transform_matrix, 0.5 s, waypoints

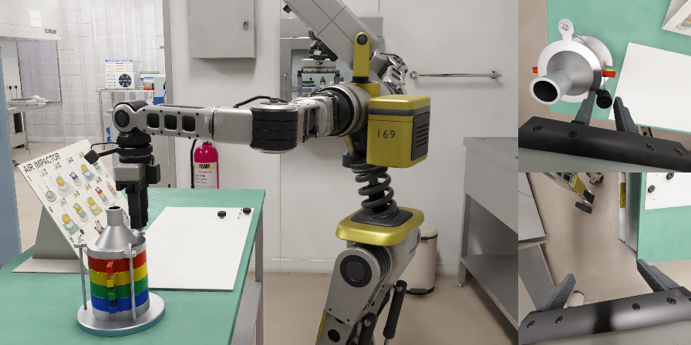R 330 -330 372, 0 0 -100, 79 61 0, 110. L 266 575 179, -1 0 -100, 47 -89 0, 33. Base. Camera -503 1298 496, 54 -82 -21, -84 -55 -1
right matrix: -0.610 0.792 0.001 0.330 0.792 0.610 -0.001 -0.330 -0.001 0.000 -1.000 0.372; gripper: 0.110
left matrix: 0.885 0.465 -0.007 0.266 0.465 -0.885 -0.003 0.575 -0.008 -0.001 -1.000 0.179; gripper: 0.033
base: 0.000 0.000 0.000

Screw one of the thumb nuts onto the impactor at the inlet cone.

right matrix: -0.610 0.792 0.001 0.329 0.792 0.610 -0.001 -0.330 -0.001 0.000 -1.000 0.372
left matrix: -0.028 1.000 -0.010 0.265 1.000 0.028 -0.006 0.575 -0.005 -0.010 -1.000 0.179; gripper: 0.034
